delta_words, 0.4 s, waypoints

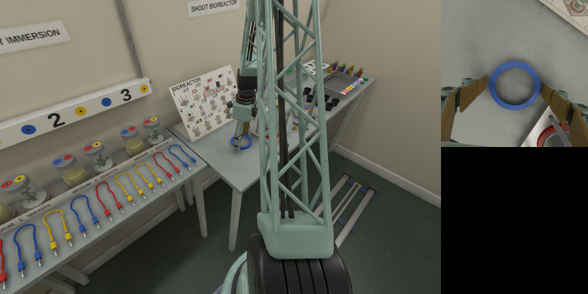R 112 718 802, 0 100 0, 39 0 92, 130. Base. Camera 738, 0 69 72, 100 0 0

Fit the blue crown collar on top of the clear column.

R away 1 tipaway 0 close 21 B500500500
